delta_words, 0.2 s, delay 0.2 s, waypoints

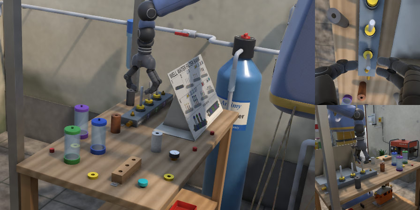R -18 671 1962, -1 100 -1, 92 1 -40, 45, tips 0 -34 159, 15 33 160, -15 33 160. Base. Camera 798, 3 35 94, 100 -8 0

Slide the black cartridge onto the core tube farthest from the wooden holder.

R left 7 up 47 away 22 tipaway 0 open 1t500499500i500501500m500501500 B500500500
